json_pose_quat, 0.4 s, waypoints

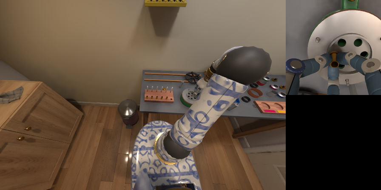R 402 -282 83, -1 1 -100, 41 91 0, 7, tips 0 -11 146, 12 6 147, -9 5 146. Base. Camera 11 147 672, 56 -3 -83, -5 -100 0
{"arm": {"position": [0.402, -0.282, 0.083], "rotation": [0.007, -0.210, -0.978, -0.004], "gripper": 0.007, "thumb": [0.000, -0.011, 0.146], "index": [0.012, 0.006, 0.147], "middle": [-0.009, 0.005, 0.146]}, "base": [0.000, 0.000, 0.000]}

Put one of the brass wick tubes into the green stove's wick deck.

{"arm": {"position": [0.402, -0.282, 0.082], "rotation": [0.012, -0.210, -0.978, -0.008], "gripper": 0.006, "thumb": [0.000, -0.012, 0.146], "index": [0.013, 0.006, 0.147], "middle": [-0.010, 0.005, 0.146]}}
